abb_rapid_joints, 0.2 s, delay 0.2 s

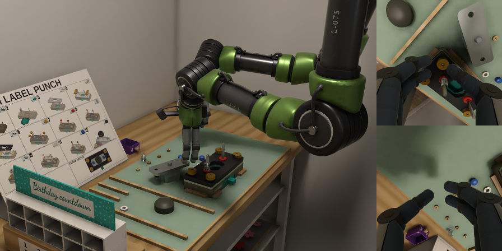R joints -13 8 85 -30 -67 -128, 563 -161 102, 0 0 -100, -84 55 0, 15, tips 0 -17 145, 12 15 146, -12 16 146. L joints -16 -8 105 22 -65 141, 448 81 115, 1 3 -100, 64 -77 -1, 21, tips 0 20 146, 12 -19 147, -12 -19 147. Torso joints 786. Base. Camera -110 1019 630, 48 -80 -37, -85 -52 2
T_ROB_R: MoveAbsJ [-13.1,8.1,85.4,-30.3,-66.6,-128.3], vmax, fine, tool0;
T_ROB_R: g_MoveTo 15.0;
T_ROB_R: Set_thumb [0.0,-16.7,145.4];
T_ROB_R: Set_index [11.5,15.4,146.3];
T_ROB_R: Set_middle [-11.5,15.5,146.5];
T_ROB_L: MoveAbsJ [-15.9,-7.8,105.4,22.2,-64.6,141.4], vmax, fine, tool0;
T_ROB_L: g_MoveTo 21.4;
T_ROB_L: Set_thumb [0.0,19.6,145.7];
T_ROB_L: Set_index [11.5,-19.1,147.3];
T_ROB_L: Set_middle [-11.5,-18.7,147.0];
Set_torso [786.4];
Set_base [0.0,0.0,0.0];

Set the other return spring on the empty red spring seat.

T_ROB_R: MoveAbsJ [-20.6,19.4,67.7,-23.0,-53.1,-142.0], vmax, fine, tool0;
T_ROB_R: g_MoveTo 15.6;
T_ROB_R: Set_thumb [0.0,-16.9,145.5];
T_ROB_R: Set_index [11.5,15.7,146.4];
T_ROB_R: Set_middle [-11.5,15.9,146.6];
T_ROB_L: MoveAbsJ [2.0,0.0,98.3,31.3,-73.8,125.2], vmax, fine, tool0;
T_ROB_L: g_MoveTo 21.6;
T_ROB_L: Set_thumb [0.0,20.4,145.7];
T_ROB_L: Set_index [11.5,-19.2,147.3];
T_ROB_L: Set_middle [-11.5,-18.9,146.9];
Set_base [-0.1,0.0,0.0];
